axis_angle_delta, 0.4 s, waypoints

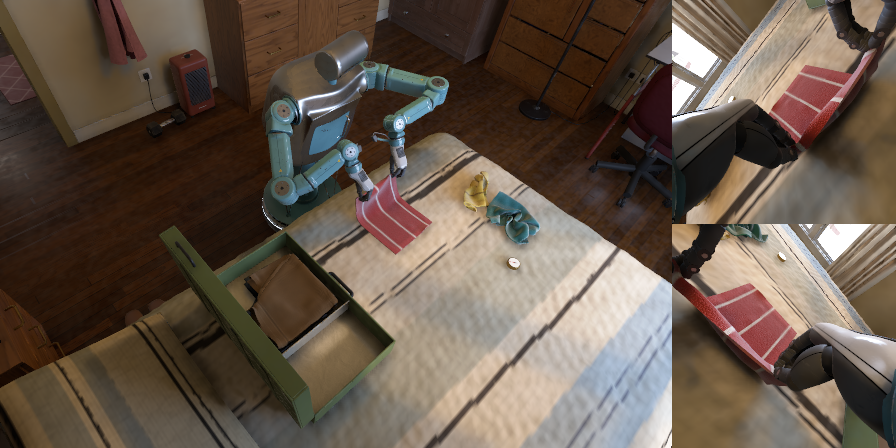R 507 -117 130, -10 -2 -99, 99 13 -10, 0, tips 16 46 121, 21 56 123, 5 54 124. L 504 81 130, -10 2 -99, -98 20 10, 0, tips 15 -37 125, 21 -52 126, 5 -51 125. Base. Camera 1235 -1018 1409, -42 45 -79, 66 75 7

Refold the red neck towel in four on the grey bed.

right position: 3.5 0.3 1.1; rotation: 0.12 -0.99 0.02 2.3; thumb: 0.0 0.8 -0.3; index: -0.1 -0.5 -0.2; middle: 0.0 -0.3 -0.1
left position: 3.3 0.3 1.1; rotation: -0.11 -0.96 -0.26 2.2; thumb: 0.2 -2.0 -0.7; index: -0.1 1.3 -0.6; middle: 0.0 0.6 -0.3
base: 0.1 0.0 0.0
